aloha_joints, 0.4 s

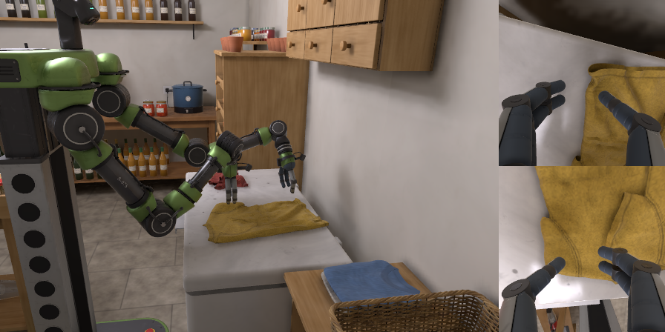R joints -28 25 106 35 -107 134, 511 65 929, 3 -3 -100, 1 -100 3, 46, tips 0 -32 145, 12 31 147, -12 31 147. L joints 1 49 61 39 -94 104, 766 161 920, 13 1 -99, 15 -99 1, 46, tips 0 32 146, 12 -31 147, -12 -31 147. Torso joints 538. Base. Camera 392 -1189 1484, 14 94 -32, 99 -15 1
[0.009, 0.857, 1.059, 0.678, -1.647, 1.817, 0.37, 0.000, 0.032, 0.146, 0.012, -0.031, 0.147, -0.012, -0.031, 0.147, -0.481, 0.440, 1.857, 0.604, -1.867, 2.337, 0.36, 0.000, -0.032, 0.145, 0.012, 0.031, 0.147, -0.012, 0.031, 0.147, 0.538, 0.000, 0.000, 0.000]

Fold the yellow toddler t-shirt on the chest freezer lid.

[0.002, 0.914, 0.907, 0.692, -1.576, 1.774, 0.37, 0.000, 0.033, 0.146, 0.012, -0.031, 0.147, -0.012, -0.031, 0.147, -0.590, 0.455, 1.777, 0.524, -1.793, 2.398, 0.37, 0.000, -0.032, 0.145, 0.012, 0.031, 0.147, -0.012, 0.031, 0.147, 0.538, 0.000, 0.000, 0.000]
